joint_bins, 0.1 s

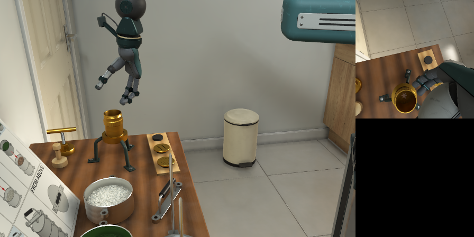R joints -13 53 104 15 129, 575 136 1054, 37 56 -74, -27 -70 -66, 80, tips 15 -2 124, 23 96 125, 6 88 124. Torso joints 935. Base. Camera 61 868 1371, 37 -83 -41, -92 -39 -3

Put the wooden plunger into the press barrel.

128 128 128 128 128 187 128 126 127 126 130 127 128 120 115 128 128 128 128
